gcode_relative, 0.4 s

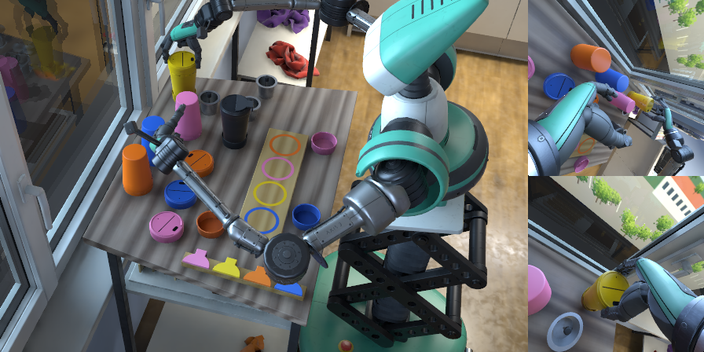R 697 -236 136, 1 1 -100, 100 -3 1, 75, tips 16 3 125, 24 93 126, 6 93 125, -11 43 56, -22 42 51. L 617 88 210, 0 -100 0, -51 0 86, 84, tips 15 3 124, 24 -97 125, 6 -97 125, -10 -40 66, -22 -39 60. Base. Camera 173 1258 1333, 12 -68 -72, -97 -23 5

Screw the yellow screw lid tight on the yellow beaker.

T1 G91 G1 X-16.2 Y15.5 Z58.7 A-0.1 B-0.2 C9.0 S59.5
T1 M100 (thumb) 0.3 3.9 -2.9
T1 M100 (index) 0.0 -2.8 -1.1
T1 M100 (middle) 0.0 -2.2 -1.0
T2 G91 G1 X0.0 Y0.0 Z0.0 A0.0 B0.0 C0.0 S84.6
